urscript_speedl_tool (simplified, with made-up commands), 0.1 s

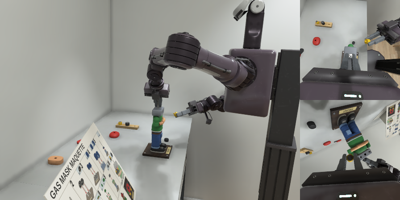R 157 361 1244, -93 27 -26, 14 -40 -91, 21. L 49 288 1171, 11 82 56, 98 1 -21, 9. Base. Camera 536, 1 22 97, 100 -3 0

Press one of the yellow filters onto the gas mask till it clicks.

right: speedl(in_tool([0.011, 0.094, 0.011, -0.38, -0.12, 1.22]), a=5)
right: rq_move(254)
left: speedl(in_tool([0.000, 0.000, 0.000, 0.00, 0.00, 0.00]), a=5)
left: rq_move(255)
set_base([0.000, 0.000, 0.00])
